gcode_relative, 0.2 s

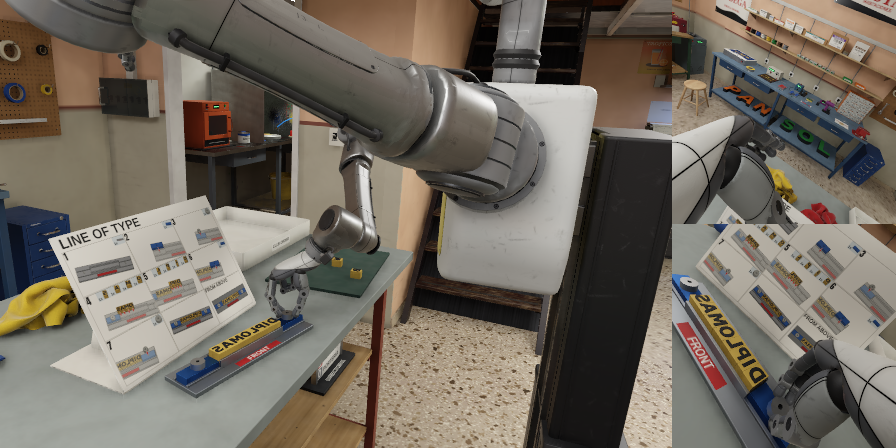R 470 -131 47, -1 1 -100, 99 12 -1, 19, tips 16 33 134, 25 69 135, 7 69 135, -11 47 60. L 582 100 588, 44 -70 -57, -80 -59 11, 104, tips 9 10 133, 25 -112 135, 6 -113 135, -11 -113 131. Base. Camera 59 791 542, 30 -91 -27, -94 -33 4

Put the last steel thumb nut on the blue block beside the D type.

T1 G91 G1 X0.2 Y0.9 Z-0.3 A-0.3 B0.0 C-22.9 S3.9
T1 M100 (thumb) 0.3 3.9 -1.4
T1 M100 (index) -0.2 -2.7 -0.9
T1 M100 (middle) 0.0 -2.4 -1.1
T2 G91 G1 X0.3 Y0.9 Z-0.2
